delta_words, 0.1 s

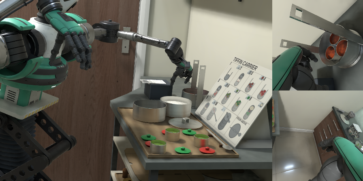R -163 223 1224, -1 100 1, 89 1 -46, 96, tips 15 -12 123, 21 106 124, 4 106 125, -13 107 122, -28 104 102. L 237 431 2049, -20 90 38, -83 5 -55, 44, tips 15 -7 125, 15 -88 126, 6 -44 74, -10 -40 66, -22 -39 60. Base. Camera 535, 2 23 97, 100 -8 0

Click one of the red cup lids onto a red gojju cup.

Rt500500500i500500500r500500500 L right 0 open 24t500518499i500483498m500500500r500500500l500500500
